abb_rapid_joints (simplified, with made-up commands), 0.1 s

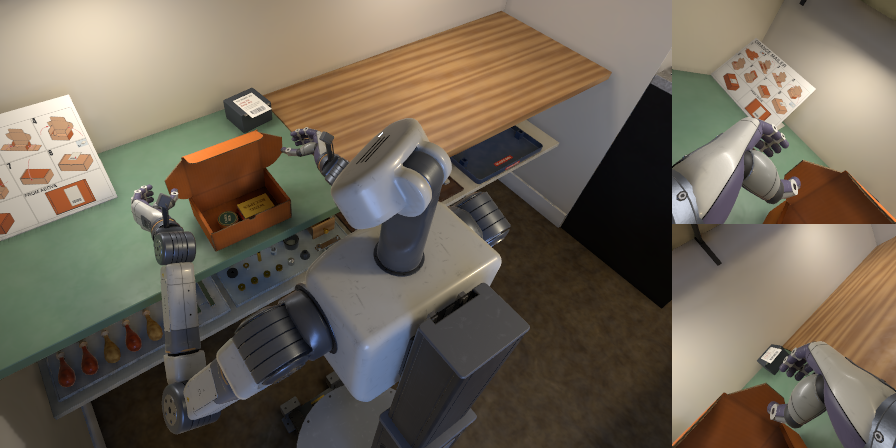R joints 21 19 -27 120 -17 -65 119, 627 -135 1026, 79 54 -28, 57 -82 0, 48, tips 15 15 124, 21 78 125, 4 78 125, -12 79 122, -27 80 110. L joints 17 27 -11 117 5 -52 106, 643 226 1025, 74 -61 -28, -64 -77 0, 46, tips 15 -16 124, 21 -77 125, 4 -78 125, -12 -78 122, -28 -80 109. Torso joints 684. Base. Camera -242 343 1873, 51 -38 -77, -57 -82 3
T_ROB_R: MoveAbsJ [21.1,18.6,-26.7,119.7,-17.1,-65.2,118.6], v10, fine, tool0;
T_ROB_R: g_MoveTo 47.6;
T_ROB_R: Set_thumb [15.0,15.5,124.1];
T_ROB_R: Set_index [20.5,78.4,125.1];
T_ROB_R: Set_middle [4.2,77.7,125.0];
T_ROB_R: Set_ring [-12.3,78.8,121.6];
T_ROB_R: Set_little [-27.5,79.6,109.7];
T_ROB_L: MoveAbsJ [17.0,27.1,-11.3,116.7,5.5,-52.4,105.6], v10, fine, tool0;
T_ROB_L: g_MoveTo 46.3;
T_ROB_L: Set_thumb [15.1,-16.3,124.0];
T_ROB_L: Set_index [21.1,-77.5,125.4];
T_ROB_L: Set_middle [3.8,-77.6,124.9];
T_ROB_L: Set_ring [-12.4,-78.1,122.0];
T_ROB_L: Set_little [-27.7,-80.1,109.0];
Set_torso [683.6];
Set_base [0.0,0.0,0.0];

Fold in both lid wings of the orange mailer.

T_ROB_R: MoveAbsJ [21.4,18.3,-25.2,119.9,-19.9,-70.5,118.6], v200, fine, tool0;
T_ROB_R: g_MoveTo 48.0;
T_ROB_R: Set_thumb [15.2,16.1,124.1];
T_ROB_R: Set_index [20.5,78.2,125.1];
T_ROB_R: Set_middle [4.2,78.4,125.0];
T_ROB_R: Set_ring [-12.4,78.9,121.6];
T_ROB_R: Set_little [-27.5,79.8,109.6];
T_ROB_L: MoveAbsJ [17.8,26.4,-9.7,116.5,1.2,-57.5,106.7], v200, fine, tool0;
T_ROB_L: Set_thumb [14.4,-16.2,124.0];
T_ROB_L: Set_index [20.8,-77.7,125.5];
T_ROB_L: Set_middle [3.8,-77.7,124.9];
T_ROB_L: Set_ring [-12.4,-78.0,121.9];
T_ROB_L: Set_little [-27.7,-79.9,109.0];
Set_torso [682.6];
